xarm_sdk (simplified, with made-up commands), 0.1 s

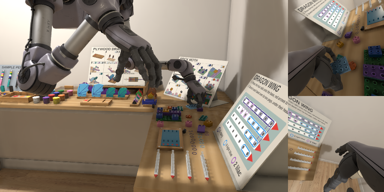R 450 -330 307, 0 0 -100, 100 0 0, 96, tips 15 -12 123, 26 105 124, 5 106 125, -16 106 122, -40 102 103. L 410 337 50, -1 0 -100, -89 46 1, 25, tips 15 -20 109, 24 -76 110, 5 -45 63, -12 -42 56, -28 -40 51. Base. Camera 752 -841 414, -47 85 -25, 88 48 -1
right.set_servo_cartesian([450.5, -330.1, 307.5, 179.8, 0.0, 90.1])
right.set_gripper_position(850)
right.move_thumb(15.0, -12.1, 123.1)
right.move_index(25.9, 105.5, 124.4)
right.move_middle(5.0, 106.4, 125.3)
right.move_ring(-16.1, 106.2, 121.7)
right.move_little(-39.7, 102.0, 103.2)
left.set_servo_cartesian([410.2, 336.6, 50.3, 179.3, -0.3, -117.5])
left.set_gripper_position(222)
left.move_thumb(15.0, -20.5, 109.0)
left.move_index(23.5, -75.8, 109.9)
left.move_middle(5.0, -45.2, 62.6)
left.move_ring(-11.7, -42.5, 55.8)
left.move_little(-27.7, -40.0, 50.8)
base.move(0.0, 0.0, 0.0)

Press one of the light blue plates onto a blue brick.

right.set_servo_cartesian([450.5, -330.2, 307.5, 179.8, 0.1, 90.0])
right.move_thumb(15.0, -12.0, 123.1)
right.move_index(25.9, 105.4, 124.4)
right.move_middle(5.0, 106.3, 125.3)
right.move_ring(-16.1, 106.2, 121.8)
left.set_servo_cartesian([391.4, 333.1, 51.3, 179.3, -0.3, -107.5])
left.set_gripper_position(86)
left.move_thumb(18.3, -39.6, 102.9)
left.move_index(21.5, -56.9, 102.0)
left.move_middle(5.0, -44.4, 63.1)
left.move_ring(-11.6, -42.5, 55.7)
left.move_little(-27.3, -39.3, 51.2)
base.move(0.1, 0.1, 0.0)
